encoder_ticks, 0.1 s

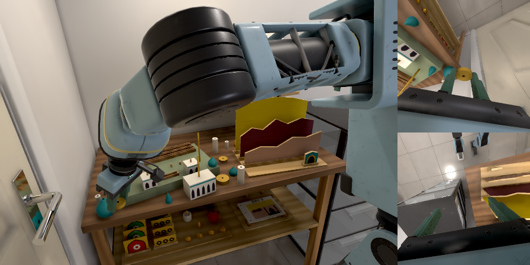R joints 100 38 -82 125 -86 97 -93, 340 -132 279, 0 0 -100, 0 100 0, 110. L joints 86 115 -108 101 -107 43 -133, 193 716 110, 22 27 -94, -77 64 0, 34. Torso joints 506. Base. Camera -337 633 513, 88 -23 -41, -28 -96 -5
3187,2483,1115,3471,1071,3147,991,110,3031,3355,815,3201,827,2536,532,34,506,0,0,2048

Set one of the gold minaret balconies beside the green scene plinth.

3187,2483,1115,3470,1071,3147,991,110,3020,3307,791,3210,797,2497,530,0,505,0,0,2048
